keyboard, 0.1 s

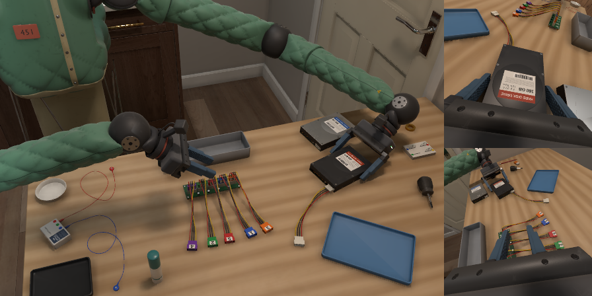R -32 715 718, 79 60 11, 14 0 -99, 36. L 358 846 862, -68 61 -42, -52 1 85, 110. Camera 863, 0 67 74, 100 0 0

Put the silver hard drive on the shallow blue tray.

L> d1 r6 w1
